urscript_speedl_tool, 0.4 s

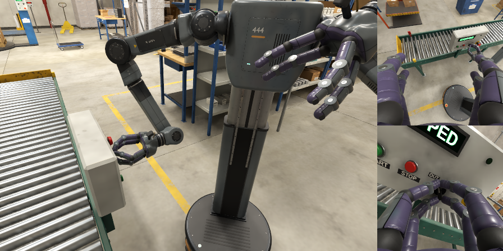R -280 548 663, -84 0 -54, -47 -48 74, 0, tips 23 -6 173, 22 7 173, -22 11 174, -22 -11 174. L 207 146 410, -75 65 -15, -24 -5 97, 151, tips 22 88 176, 22 -88 176, -22 -88 176, -22 88 176. Camera 1611, 1 52 85, 100 -3 0

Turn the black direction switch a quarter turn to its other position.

speedl(in_tool([0.001, -0.001, 0.000, 0.00, 0.00, 1.81]), a=5) # right
rq_move(255) # right
set_thumb([0.000, 0.000, 0.000]) # right
set_index([0.000, 0.000, 0.000]) # right
set_middle([0.000, 0.000, 0.000]) # right
set_ring([0.000, 0.000, 0.000]) # right
speedl(in_tool([0.000, 0.000, 0.000, 0.00, 0.00, 0.00]), a=5) # left
rq_move(0) # left
set_thumb([0.000, 0.000, 0.000]) # left
set_index([0.000, 0.000, 0.000]) # left
set_middle([0.000, 0.000, 0.000]) # left
set_ring([0.000, 0.000, 0.000]) # left
